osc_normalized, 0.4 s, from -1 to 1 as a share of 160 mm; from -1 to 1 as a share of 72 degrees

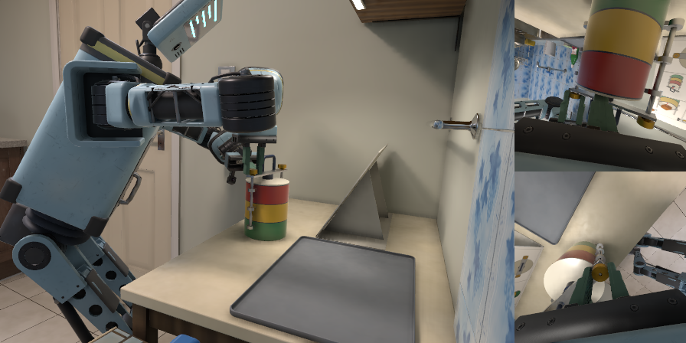R 391 -180 202, -1 0 -100, -98 -18 1, 25. L 422 -87 177, 22 -95 -23, 97 23 0, 0. Base. Camera 192 -1082 346, 23 96 -16, 97 -22 4

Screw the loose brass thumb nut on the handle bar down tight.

[-0.002, 0.000, -0.001, -0.011, 0.002, -0.649, 0.99, 0.000, 0.000, 0.000, 0.000, 0.000, 0.000, 1.00, 0.000, 0.000, 0.000]
